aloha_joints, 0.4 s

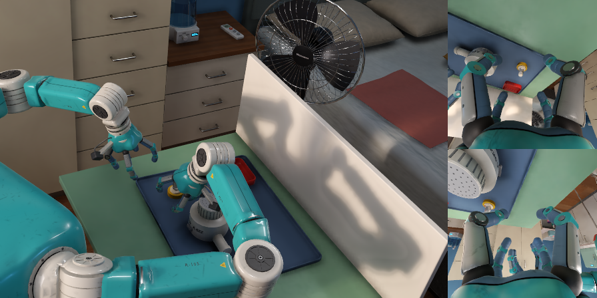R joints 73 60 -54 105 -77 73 110, 470 -145 978, 6 50 -87, -63 69 35, 64, tips 0 -39 123, 38 0 123, 0 38 123, -38 0 123. L joints 85 28 -57 96 -108 94 -148, 483 4 985, 29 -15 -94, -60 74 -31, 86, tips 0 50 124, 50 0 123, 0 -50 123, -50 0 123. Torso joints 391. Base. Camera -425 -800 2002, 68 41 -62, 59 -80 12
[1.491, 0.482, -0.990, 1.677, -1.889, 1.643, -2.586, 0.69, 0.000, 0.050, 0.124, 0.050, 0.000, 0.123, 0.000, -0.050, 0.123, -0.050, 0.000, 0.123, 1.268, 1.045, -0.946, 1.835, -1.349, 1.266, 1.921, 0.51, 0.000, -0.039, 0.123, 0.038, 0.000, 0.123, 0.000, 0.038, 0.123, -0.038, 0.000, 0.123, 0.391, 0.000, 0.000, 0.000]

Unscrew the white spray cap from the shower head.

[1.492, 0.478, -0.991, 1.675, -1.890, 1.643, -2.585, 0.68, 0.000, 0.051, 0.124, 0.049, 0.000, 0.123, 0.000, -0.049, 0.123, -0.049, 0.000, 0.123, 1.267, 1.045, -0.946, 1.834, -1.349, 1.266, 1.919, 0.51, 0.000, -0.039, 0.123, 0.039, 0.000, 0.123, 0.000, 0.039, 0.123, -0.039, 0.000, 0.123, 0.391, 0.011, 0.003, -0.068]
